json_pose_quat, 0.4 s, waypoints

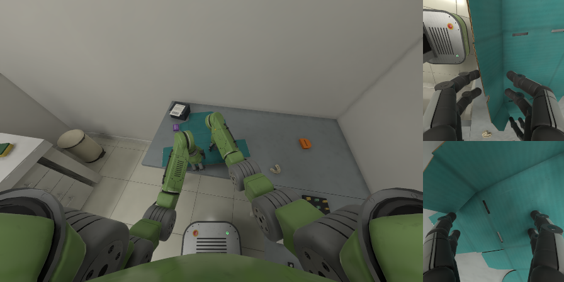R 574 -65 31, -4 -20 -98, 24 95 -20, 126, tips 19 -74 146, 18 74 146, -18 74 147, -18 -74 147. L 463 61 64, 7 -22 -97, 100 2 7, 45, tips 18 30 147, 18 -31 147, -18 -30 146, -18 30 146. Base. Head 0 55. Camera 106 1 794, 57 0 -82, 0 -100 0
{"right": {"position": [0.574, -0.065, 0.031], "rotation": [0.009, -0.123, -0.987, 0.101], "gripper": 0.126, "thumb": [0.019, -0.074, 0.146], "index": [0.018, 0.074, 0.146], "middle": [-0.018, 0.074, 0.147], "ring": [-0.018, -0.074, 0.147]}, "left": {"position": [0.463, 0.061, 0.064], "rotation": [0.103, 0.697, 0.708, -0.052], "gripper": 0.045, "thumb": [0.018, 0.030, 0.147], "index": [0.018, -0.031, 0.147], "middle": [-0.018, -0.030, 0.146], "ring": [-0.018, 0.030, 0.146]}, "base": [0.000, 0.000, 0.000], "head": [0.001, 0.961]}

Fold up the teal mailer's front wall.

{"right": {"position": [0.571, -0.066, 0.020], "rotation": [0.011, -0.128, -0.987, 0.102], "thumb": [0.019, -0.073, 0.147]}, "left": {"position": [0.472, 0.075, 0.061], "rotation": [0.138, 0.663, 0.736, 0.011], "thumb": [0.019, 0.030, 0.147], "middle": [-0.018, -0.031, 0.146], "ring": [-0.018, 0.029, 0.146]}}
